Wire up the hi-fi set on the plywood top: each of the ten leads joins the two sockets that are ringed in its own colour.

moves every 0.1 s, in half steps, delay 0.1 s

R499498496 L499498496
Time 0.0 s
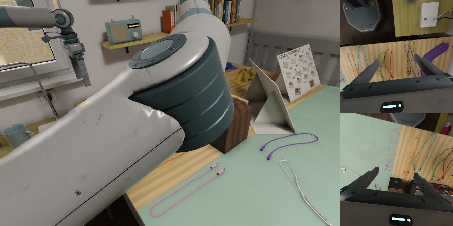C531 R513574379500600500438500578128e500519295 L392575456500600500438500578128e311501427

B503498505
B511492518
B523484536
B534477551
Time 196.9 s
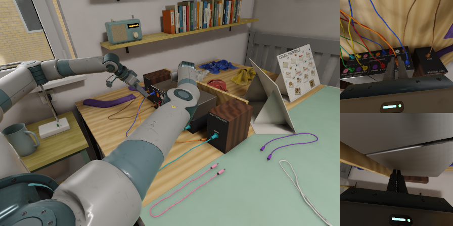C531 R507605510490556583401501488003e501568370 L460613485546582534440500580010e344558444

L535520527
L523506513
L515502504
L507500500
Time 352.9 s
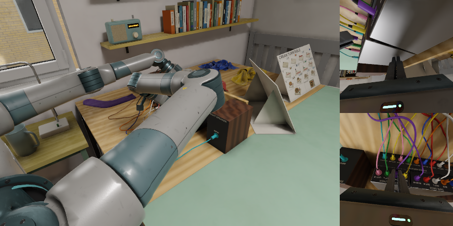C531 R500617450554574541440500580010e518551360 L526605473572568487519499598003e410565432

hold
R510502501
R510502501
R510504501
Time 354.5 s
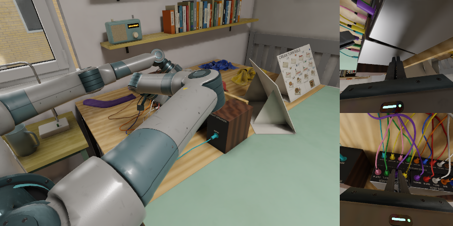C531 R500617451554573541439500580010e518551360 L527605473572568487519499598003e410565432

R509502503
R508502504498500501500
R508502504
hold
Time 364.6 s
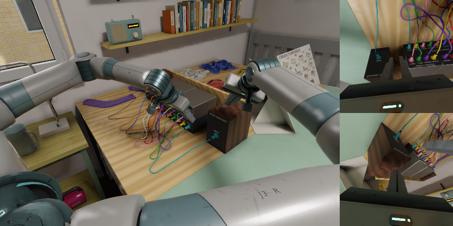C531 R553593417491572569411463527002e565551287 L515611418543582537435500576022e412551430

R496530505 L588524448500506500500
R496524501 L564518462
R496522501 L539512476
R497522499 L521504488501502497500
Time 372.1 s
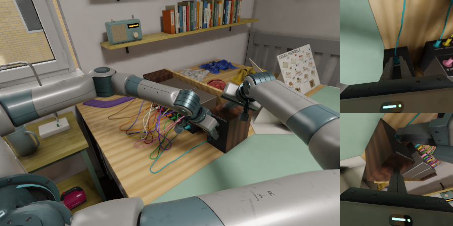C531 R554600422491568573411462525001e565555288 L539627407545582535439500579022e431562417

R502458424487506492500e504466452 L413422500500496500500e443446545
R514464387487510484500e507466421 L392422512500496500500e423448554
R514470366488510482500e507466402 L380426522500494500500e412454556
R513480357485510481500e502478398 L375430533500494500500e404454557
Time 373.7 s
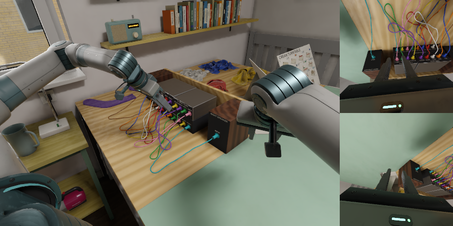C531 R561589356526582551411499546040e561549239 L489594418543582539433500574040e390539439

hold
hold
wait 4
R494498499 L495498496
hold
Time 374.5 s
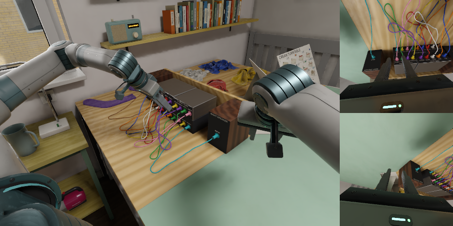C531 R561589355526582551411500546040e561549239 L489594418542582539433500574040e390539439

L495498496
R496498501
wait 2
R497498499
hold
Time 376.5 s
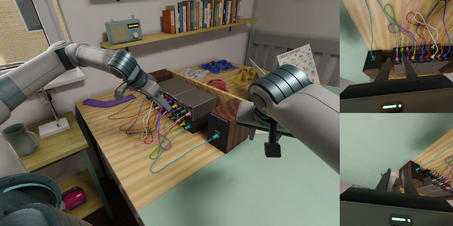C531 R561589355526582551411500547040e561549239 L489594417542582539433500574040e390539439

done
